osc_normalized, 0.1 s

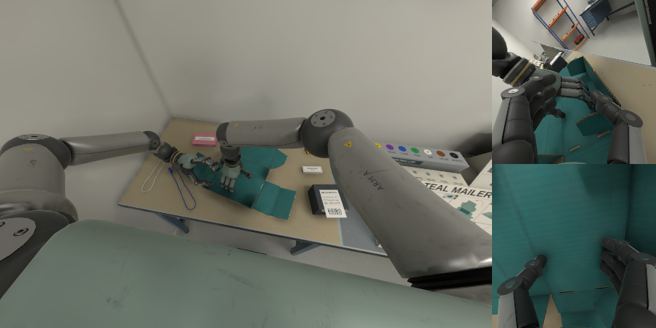R 473 140 20, -1 1 -100, -95 30 1, 86, tips 0 -53 145, 23 51 146, 0 50 146, -23 50 147. L 426 223 108, -23 -95 -21, -64 31 -71, 53, tips 0 35 145, 23 -36 147, 0 -36 147, -23 -36 147. Base. Head 11 56. Camera 119 15 703, 55 11 -83, 19 -98 0

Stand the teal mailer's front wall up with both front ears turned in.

[0.000, 0.000, 0.000, 0.000, 0.000, 0.000, -0.33, 0.000, 0.000, 0.000, 0.000, 0.000, 0.000, 0.000, 0.000, 0.000, 0.000, 0.000, 0.000, 0.056, -0.005, -0.015, 0.009, 0.108, 0.026, 0.10, 0.000, 0.000, 0.000, 0.000, 0.000, 0.000, 0.000, 0.000, 0.000, 0.000, 0.000, 0.000, 0.000, 0.000, 0.000, 0.000, 0.000]
